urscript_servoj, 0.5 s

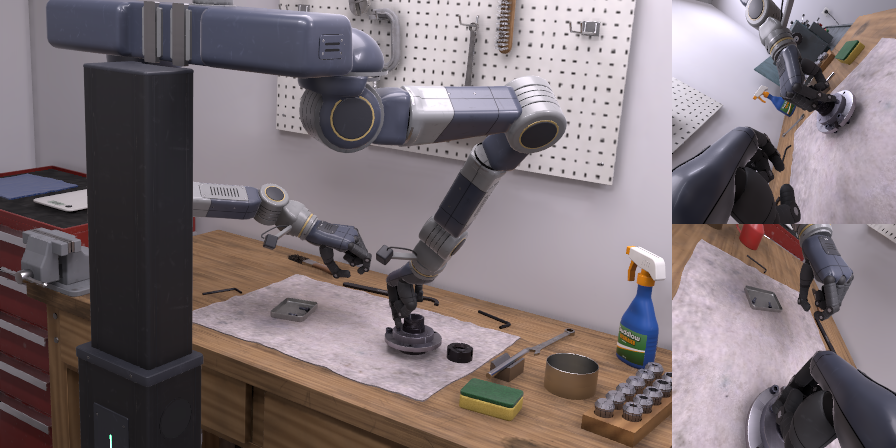R joints 36 87 -144 92 -38 -2 122, 429 -118 62, 0 1 -100, 50 86 1, 0, tips 21 44 80, 18 42 122, 6 43 74, -10 40 66, -22 39 60. L joints 57 34 -90 81 90 -38 -87, 502 38 101, 40 -32 -86, -15 90 -40, 9, tips 18 -30 106, 18 -64 108, 6 -44 74, -10 -40 66, -21 -39 60. Torso joints 788. Base. Camera -932 -956 677, 78 57 -26, 60 -80 4
servoj([0.6208, 1.5165, -2.5120, 1.6105, -0.6659, -0.0303, 2.1297]) # right
rq_move(255) # right
set_thumb([0.021, 0.044, 0.080]) # right
set_index([0.018, 0.042, 0.122]) # right
set_middle([0.006, 0.043, 0.074]) # right
set_ring([-0.010, 0.040, 0.066]) # right
set_little([-0.022, 0.039, 0.060]) # right
servoj([0.9881, 0.5986, -1.5658, 1.4137, 1.5773, -0.6691, -1.5165]) # left
rq_move(232) # left
set_thumb([0.018, -0.030, 0.106]) # left
set_index([0.018, -0.064, 0.108]) # left
set_middle([0.006, -0.044, 0.074]) # left
set_ring([-0.010, -0.040, 0.066]) # left
set_little([-0.021, -0.039, 0.060]) # left
set_torso([0.788])
set_base([0.000, 0.000, 0.0000])

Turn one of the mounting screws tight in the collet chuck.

servoj([0.6013, 1.4761, -2.5278, 1.7298, -0.0375, -0.4419, 1.8377]) # right
set_index([0.015, 0.058, 0.127]) # right
servoj([0.9844, 0.5976, -1.5617, 1.4092, 1.5790, -0.6702, -1.5196]) # left
set_thumb([0.018, -0.031, 0.106]) # left
set_index([0.018, -0.064, 0.107]) # left
set_middle([0.006, -0.043, 0.074]) # left
set_ring([-0.010, -0.040, 0.065]) # left
set_base([0.000, 0.000, 0.0002])
